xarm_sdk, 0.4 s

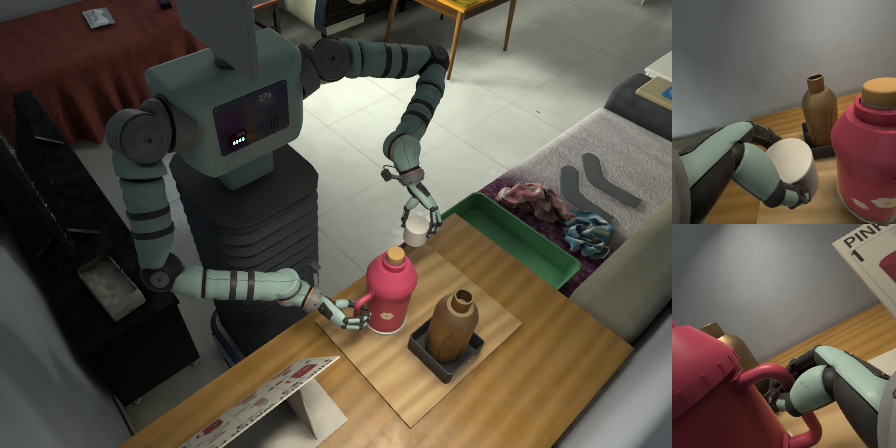R 462 24 932, 38 89 -26, 92 -40 0, 5, tips 12 30 104, 18 48 105, 3 48 105. L 404 235 1036, 18 -41 -89, -92 -39 0, 53, tips 12 -8 105, 17 -73 105, 3 -74 105. Base. Camera 860 -420 1924, -50 43 -75, 63 77 2
right.set_servo_cartesian([461.7, 23.9, 932.0, -179.5, -74.9, 66.0])
right.set_gripper_position(58)
right.move_thumb(12.3, 30.2, 104.3)
right.move_index(18.2, 48.3, 104.8)
right.move_middle(3.1, 48.2, 104.8)
left.set_servo_cartesian([403.6, 234.9, 1036.3, -179.7, -26.5, -67.2])
left.set_gripper_position(562)
left.move_thumb(12.5, -7.5, 104.5)
left.move_index(17.0, -73.4, 105.4)
left.move_middle(2.8, -73.6, 105.0)
base.move(0.0, 0.0, 0.0)

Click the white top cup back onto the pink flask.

right.set_servo_cartesian([461.4, 23.7, 932.2, -179.4, -74.9, 65.9])
right.set_gripper_position(55)
right.move_thumb(12.4, 30.4, 104.2)
right.move_middle(3.1, 47.5, 104.9)
left.set_servo_cartesian([413.4, 209.8, 1129.4, -180.1, -26.4, -70.7])
left.set_gripper_position(410)
left.move_thumb(15.4, -43.8, 95.3)
left.move_index(16.6, -48.8, 102.2)
left.move_middle(3.5, -60.2, 102.9)
base.move(0.0, -0.2, 0.0)
